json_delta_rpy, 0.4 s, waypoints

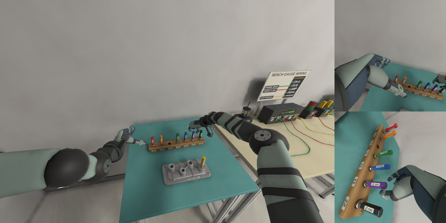R 692 -308 119, 30 -18 -93, 50 87 -1, 19, tips 13 18 104, 12 61 105, 6 37 62, -9 34 55. L 503 38 313, 46 -74 -49, -86 -50 -5, 81, tips 13 10 103, 18 -89 104, 3 -89 105, -11 -90 102. Base. Camera 143 -17 644, 84 -16 -52, -18 -98 0

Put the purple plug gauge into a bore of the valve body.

{"right": {"position": {"x": 1.3, "y": 0.3, "z": -16.5}, "rotation": {"roll": 0.8, "pitch": -0.5, "yaw": -0.3}, "grip": 0.11, "thumb": {"thumb_x": 0.1, "thumb_y": 6.9, "thumb_z": 0.0}, "index": {"index_x": 0.1, "index_y": -6.7, "index_z": 0.0}, "middle": {"middle_x": 0.0, "middle_y": -0.6, "middle_z": -0.4}, "ring": {"ring_x": 0.0, "ring_y": 0.0, "ring_z": 0.1}}, "left": {"position": {"x": 0.5, "y": -0.5, "z": -0.2}, "rotation": {"roll": -0.1, "pitch": 0.0, "yaw": 0.0}}, "base": {"forward": 0.0, "left": -0.1, "turn_left": 0.0}}
